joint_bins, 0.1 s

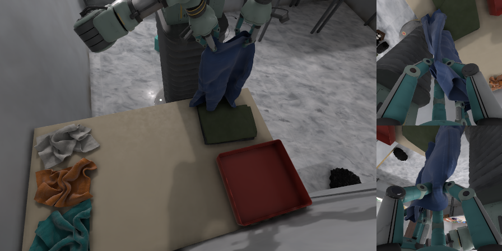R joints 101 33 -65 118 -98 101 65, 380 -27 431, 1 47 -88, -100 7 3, 7, tips 0 -20 143, 10 -1 147, -5 -2 147. L joints 116 30 -81 111 -103 122 40, 390 93 431, 0 -5 -100, 100 -7 0, 2, tips 0 10 147, 7 -5 149, -7 -5 148. Torso joints 408. Base. Camera 885 -288 897, -41 16 -90, 28 96 5

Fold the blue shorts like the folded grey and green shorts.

128 128 128 127 128 128 127 48 128 128 128 128 128 128 128 128 128 127 128 128 127 127 128 128 69 128 128 128 128 128 128 128 128 128 128 128 128 128
